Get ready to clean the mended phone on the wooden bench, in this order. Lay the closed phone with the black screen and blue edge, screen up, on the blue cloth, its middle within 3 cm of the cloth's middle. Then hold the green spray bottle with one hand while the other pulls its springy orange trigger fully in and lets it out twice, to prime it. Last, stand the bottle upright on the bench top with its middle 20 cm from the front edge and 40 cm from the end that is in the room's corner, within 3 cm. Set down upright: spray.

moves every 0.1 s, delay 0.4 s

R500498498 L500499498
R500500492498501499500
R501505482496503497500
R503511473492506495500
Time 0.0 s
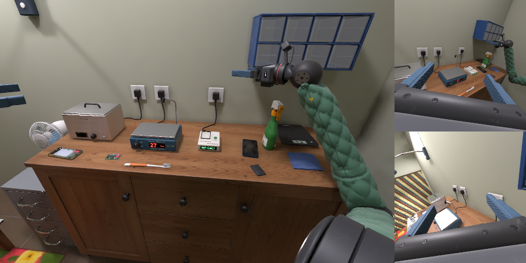C529 R542531426425507565566505575110e638627338 L387533363570507571571505430110e338619237

R504516469489508494500
R505520471487509493500 L500498499
R506524477486510493497
R507525483486510494500
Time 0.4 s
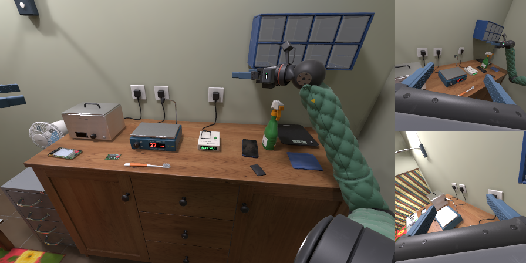C529 R543534419428514568569507572110e639627336 L387534363570507571571505430110e338619237

R507526488486510494500
R507526492486510494500e512485497
R508527494486511494497e512483497
R508527496486511494500
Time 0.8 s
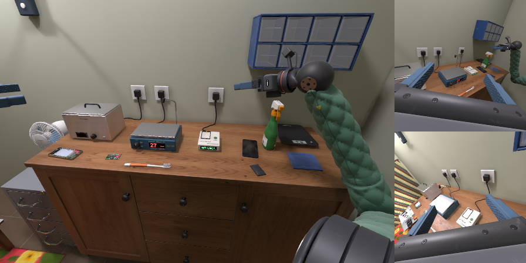C529 R545543411439532573579513561107e642626333 L387533363570507571571505430110e338619237

R508528499486511494500
R508528501487511494500
R508528502487511494496
R508528504486511495500
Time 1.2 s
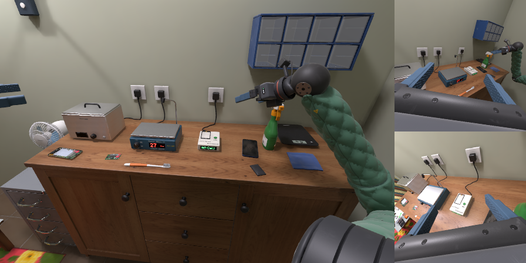C529 R548557408456553572589517542104e647621331 L387533364570507571571505430110e338619237

R508527505486511495500
R509528506486511495500
R509527506487511495496e507479506
R508528507487511495500
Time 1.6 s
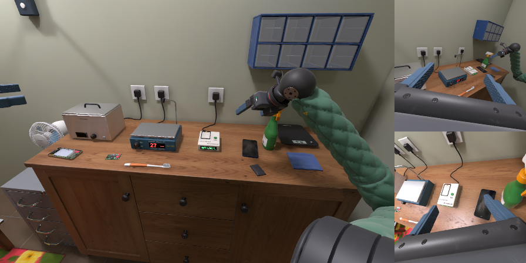C529 R552569409472570565596516524100e650615331 L387534364570507571571505430110e338619237

R508529508487512495500
R509529510486512495500
R509529511486512495497e508468509
R508526510488510496500e508464508
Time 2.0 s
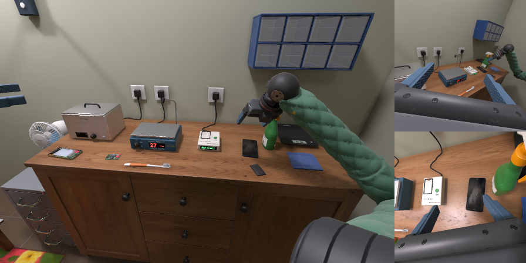C529 R555581412485582555599513507096e652610332 L387533363570507571571505430110e338619237

R507524508490509496500e504471509
R506518507492508497500
R504512505494506498500
R502505502
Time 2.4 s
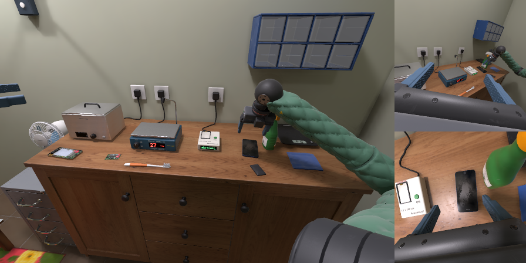C529 R559596418501593536599504486093e655598336 L387534363570507571571505430110e338619237

R501500500499501500500
hold
hold
hold
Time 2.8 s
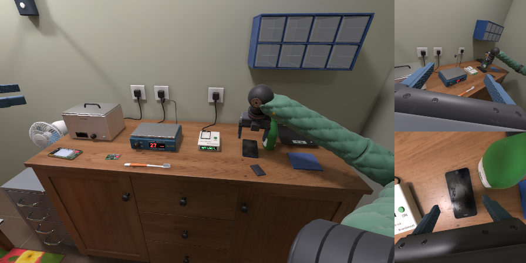C529 R561602420507596527597500477093e655593338 L387534363570507571571505430110e338619237

hold
hold
R499497497
hold
R500497498
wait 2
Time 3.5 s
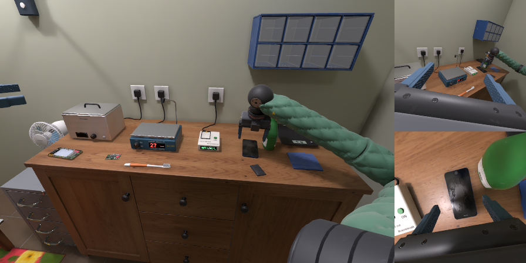C529 R561602420507596527597500477093e655593338 L387534363570507571571505430110e338619237

R501508501500500500497
R501519502500499500493
R502526503
R503527504
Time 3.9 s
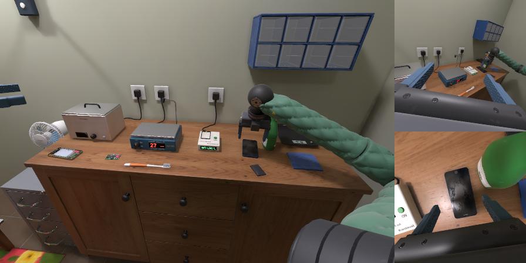C529 R561602420507596527597500477093e655593338 L387534363570507571571505430110e338619237

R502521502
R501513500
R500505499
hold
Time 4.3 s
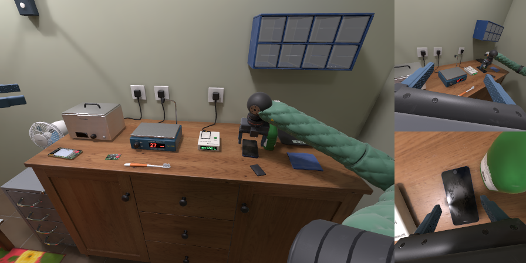C529 R562611422507596527597500477086e655596336 L387534363570507571571505430110e338619237

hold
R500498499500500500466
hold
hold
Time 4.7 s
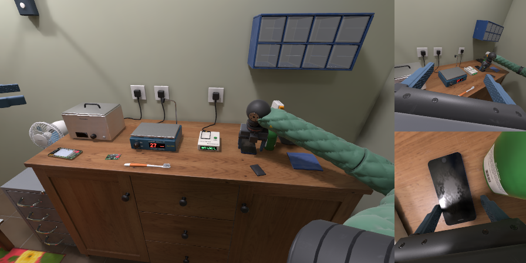C529 R562617422506596527597500477086e656598334 L387534363570507571571505430110e338619237

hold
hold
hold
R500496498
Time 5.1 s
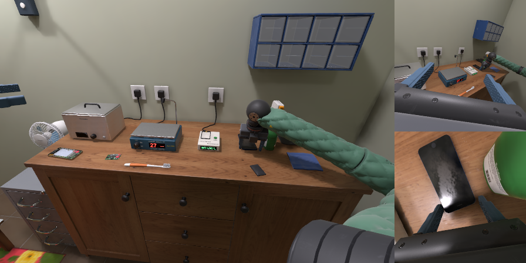C529 R562617422507596527597500477070e656598334 L387534363570507571571505430110e338619237

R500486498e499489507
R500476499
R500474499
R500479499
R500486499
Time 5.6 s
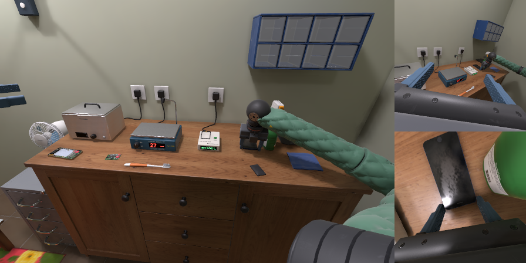C529 R562617422506596527597500477070e656598334 L387534363570507571571505430110e338619237

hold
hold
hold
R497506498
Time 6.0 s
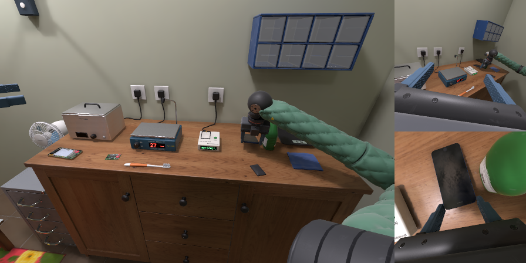C529 R562607422506596527597500477070e655594337 L387534363570507571571505430110e338619237

R494515497
R494518496
R494517496
R496511497
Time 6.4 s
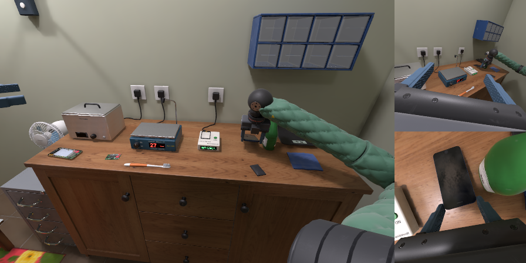C529 R562608422507596527597500477070e655595337 L387533363570507571571505430110e338619237

R498507498500500501514
R499503498500500501512
R500500499500500500500
hold
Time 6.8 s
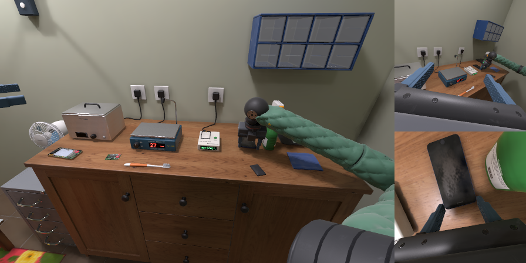C529 R559615421507596527597499477070e655596336 L387534363570507571571505430110e338619237

hold
R501496504503500499500
R503494510506500499500
R504493516509500498500e501492503
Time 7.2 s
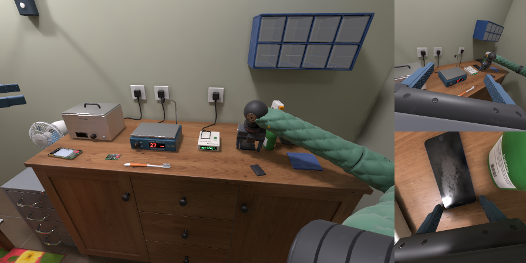C529 R559617421506596527597500477082e655596336 L387533363570507571571505430110e338619237

R505492519511500498500e501491503
R505491519512500497500
R504492517510500498500
R503494512508500498500
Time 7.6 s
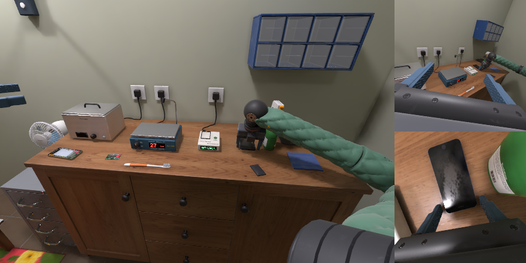C529 R560616424508594532597500477082e655596336 L387534363570507571571505430110e338619237

R502495507505501499500
R501497503
R500497501501500500500
hold
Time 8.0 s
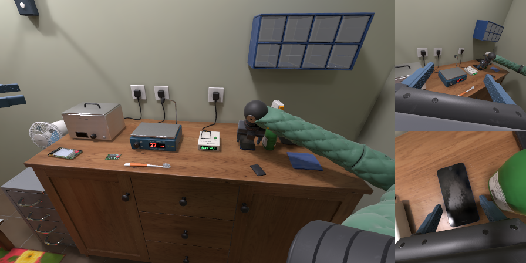C529 R562613433511588546597500477082e656594336 L387533363570507571571505430110e338619237

hold
R499502500500498500500
R498506502500496500500
R499507502
R499506500
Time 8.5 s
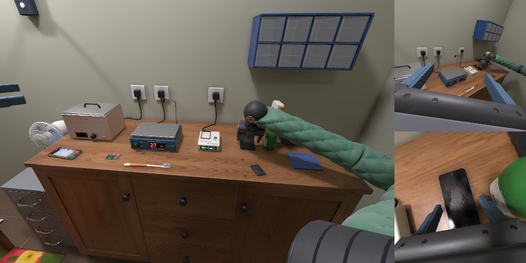C529 R562612434512587549597500476082e656594336 L387533363570507571571505430110e338619237

hold
R500499499
R500498499500499500471
hold
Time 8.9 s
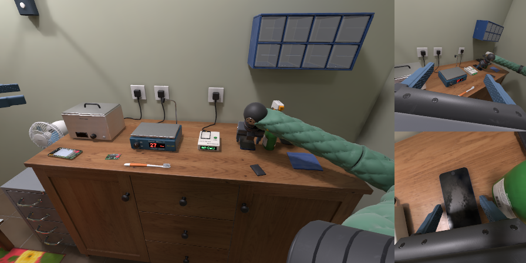C529 R562615435510587549598500480082e656595336 L387533363570507571571505430110e338619237

hold
hold
R500496498
R500486496
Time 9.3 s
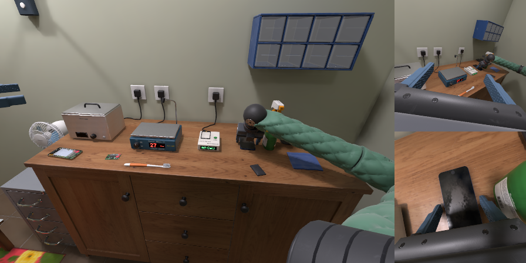C529 R562616435510587549598500480075e656595335 L387533363570507571571505430110e338619237

R499476494
R498474493
R499478494
R500486496
hold
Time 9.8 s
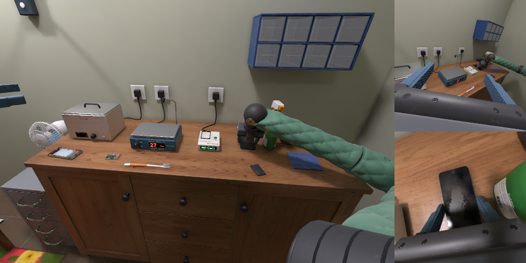C529 R562613435509587549598500481069e656595336 L387533363570507571571505430110e338619237

hold
hold
R495495488501499500500
R490493475501496500500e502499497
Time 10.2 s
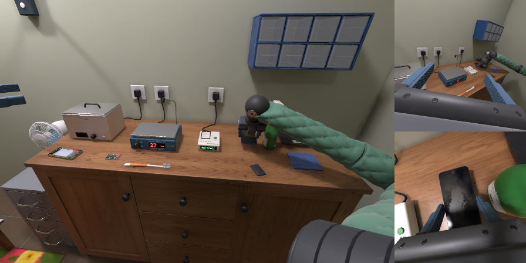C529 R562606433510587549598500481069e655594337 L387533363570507571571505430110e338619237

R490491461499492500500
R495492452497489499500
R505494449496487499500
R514498448494484499500
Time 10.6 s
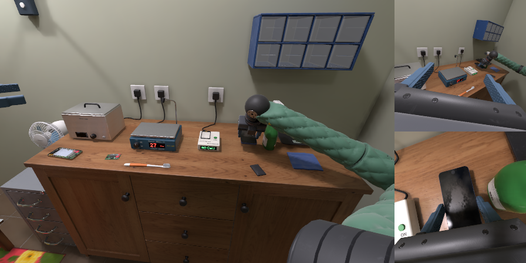C529 R560605430509587549598500482069e655595336 L387533363570507571571505430110e338619237

R522501450493483500500e507534456
R528502455493484499500
R536502461494487499500
R543503468495492499500
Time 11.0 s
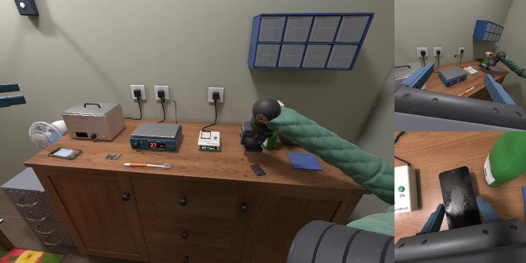C529 R560603410501589547600499499069e658603328 L387533363570507571571505430110e338619237

R548502481499499500500
R552501493502505500500e503515457
R554501504505511500500e511496459
R552501512506515500500e510493467
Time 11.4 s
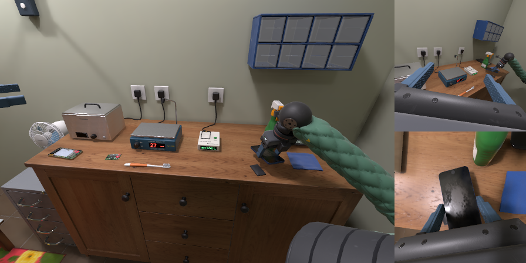C529 R575605391493593537598499522069e660622302 L387533364570507571571505430110e338619237

R550502516507517501500e502502476 L499499498
R546505517508516501500
R534513512506512500500
R521519507504508500500
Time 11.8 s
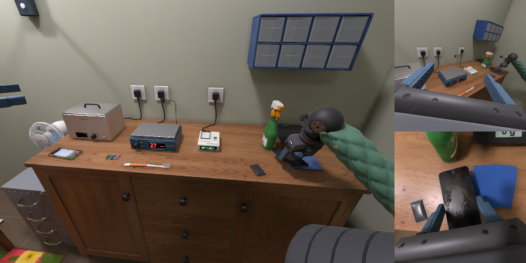C529 R597606392497590543600499508069e662625284 L387533364570507571571505430110e338619238

R510516503
R503511500
R500504499
hold
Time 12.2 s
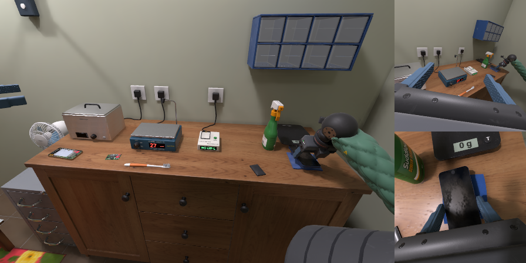C529 R612612398505587550600500490069e660630276 L387534364570507571571505430110e338619237

hold
R500499499500500500517
hold
hold
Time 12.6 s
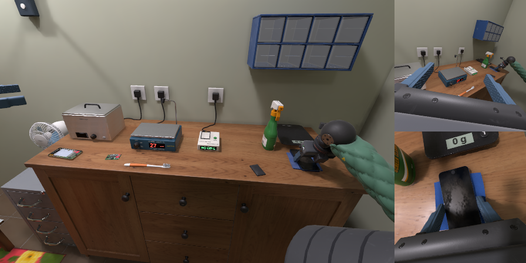C529 R613615398505586550599500490069e659631274 L386534364570507571571505430110e338619237

hold
R500492499 L507500499
R500481499 L518502501500502500500
R495469501 L532504503499503501497
R485461506501499500500 L544506505499504501500
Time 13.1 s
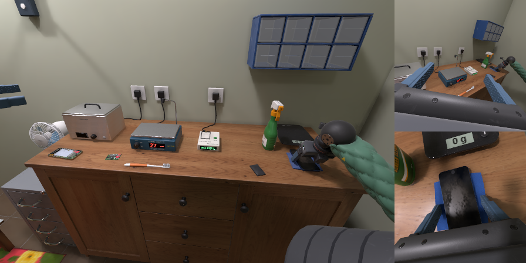C529 R613615398505586550599500490086e659631274 L387534364570507571571505430110e338619237

R474460510501498501500 L551508505499504501495
R467463513500497501500e506475548 L552509505499504501500
R462465515501496501500e504469551 L554509505499505501500
R460465517501496501500 L555508505499505501500
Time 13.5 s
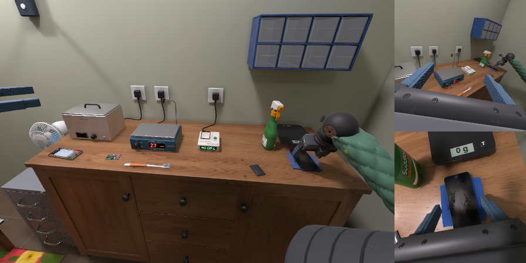C529 R611606399505586550599500490086e660629278 L397535365572509569569505428110e339620240

R464465517501497501497 L554508504499505501495
R468460518e502455548 L554508505499505501500
R476458518500500500493e505448541 L552509505499504501500e520504527
R482454519500501500500e499451542 L554508504499504501500e522504528
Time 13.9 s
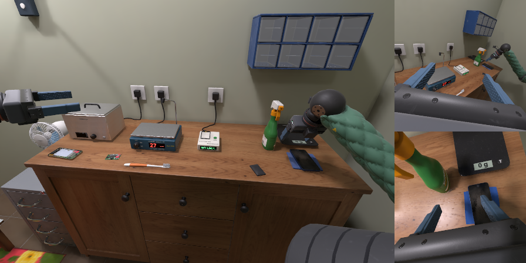C529 R595590406501586551600502495086e662616302 L422540368577511563563504422105e345621250

R491455519500503499495e494461539 L551508504499504501497
R498457517500504499500e493467533 L547507504499504501500
R502466512499504499500 L537506503499503501500
R504476507499503499500 L526504501499503501500
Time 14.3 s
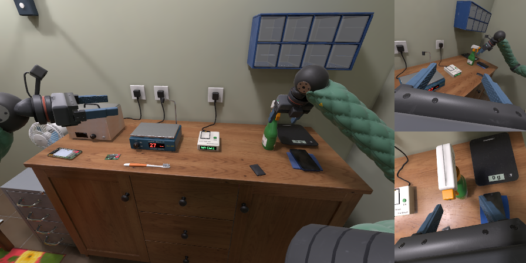C529 R583572415501586551600502495079e663597321 L446545371581513558558504418100e353622261

R503484504 L515501500
hold
R500497499501500500497
hold
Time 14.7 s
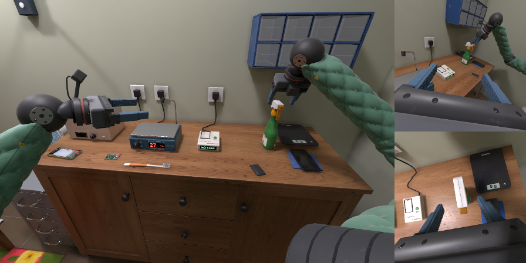C529 R583559420504587550600500491074e660588330 L461548373583515554554503416097e358622267

hold
hold
hold
hold
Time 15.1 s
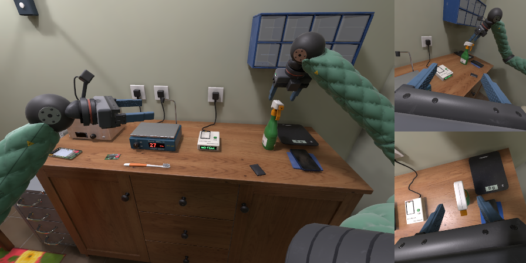C529 R584557421505586550599500490071e660586332 L464548373584516553553503415097e360622269

R500498498
L499497497
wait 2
R500498499
hold
R500499499500500500492
R501504503
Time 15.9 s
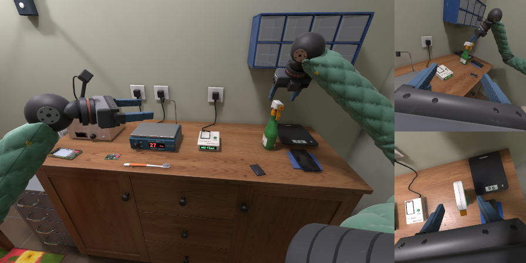C529 R584557421505586550599500490071e660586332 L463548373583516553553503415097e359622269

R501512509499500500482 L500498498
R501518514
R501521516500500499493
R502517513
R501512509500500500500
R500505503
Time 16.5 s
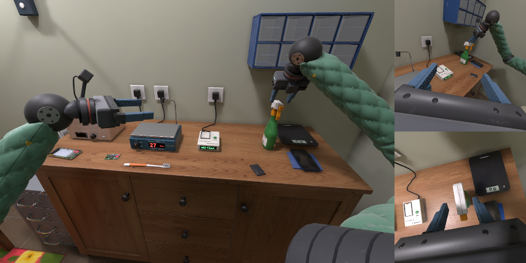C529 R584562425505587549599500490053e660586332 L463548373583516553553503415097e359622269

R500500500
hold
R500498499500500500460
R499498499500500500460
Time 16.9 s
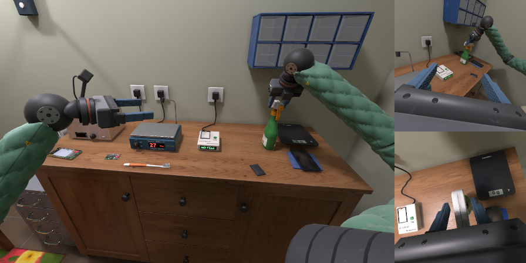C529 R585568430505587549599500490046e660587331 L463548372583516553553503415097e359622269

R499498498500500500460
R500498498500500500460
R500498498500500500490
R500498499500500500490
R500498499501500500490
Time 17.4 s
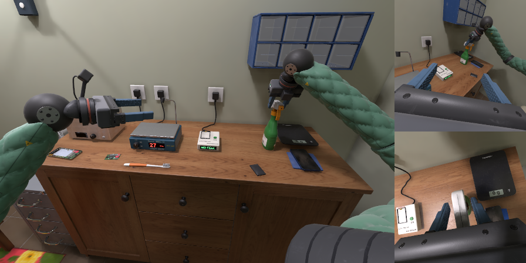C529 R585568430505587549599500490043e660587331 L463548373583516553553503415097e359622269

hold
hold
hold
hold
R499488498 L512501500500501500500
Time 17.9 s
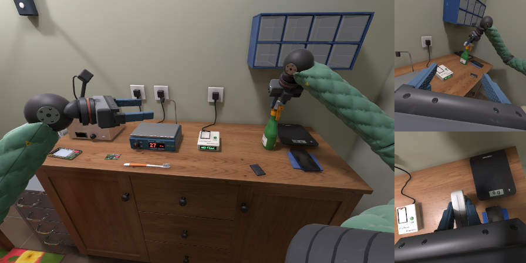C529 R585568430505587549599500490024e660587331 L463548373583516553553503415097e359622269

R496478495501498500500e498488508 L525503502500502500497
R487475484500495500500 L538505503500503501500
R477477473500492500500 L547507504499504501497
R470483466501490500500 L552508505499504501500
R467490463501488500500 L551509504499504501500
R466493462501487500500e500499501 L551509504499504501500
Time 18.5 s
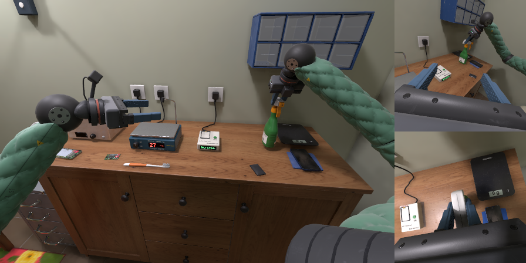C529 R583563427504587549600500493024e660584332 L473549374585516550551503414094e364622274

R466494462501488499500e499495503 L551508505499504501500
R465494461501488499500e498493505 L553508505499504501500
R465494462501488500500e498494506 L553509505499505501497
R469494466501489500500e497494507 L553509505499505501500
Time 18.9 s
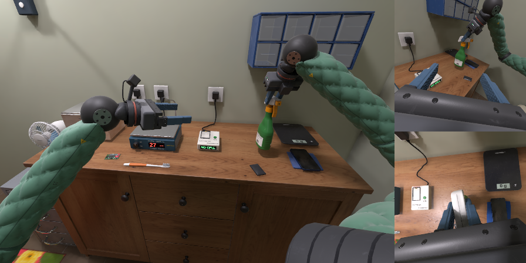C529 R569559413495587549600500510024e659584334 L495554376588518545545502411093e375621284

R475494472500491499500e499494507 L550508505499504501500
R481495478500493500500e498494505 L547507504499503501500
R489496486501495500500 L539506503499503501500
R494496492 L530504502
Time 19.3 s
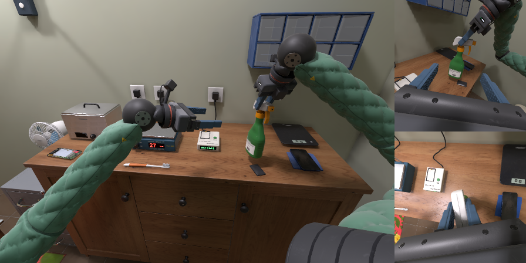C529 R555558398487587548597500526024e658582337 L518558379590520538539501408090e389621295

R498496496 L518501501500501500500
L508500499
L502499499
hold
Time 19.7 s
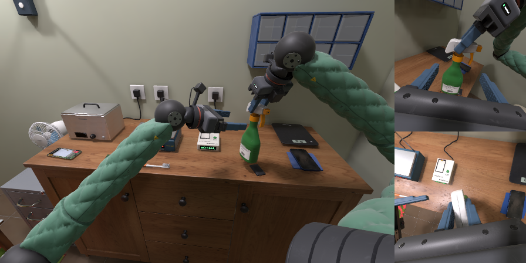C529 R549557391484587547594500533024e657580338 L535562382592522533534500406090e400619301

hold
L511501502500501500496
L522504506500501500491
L531506509e528501510
L532506510499500500497e530500510
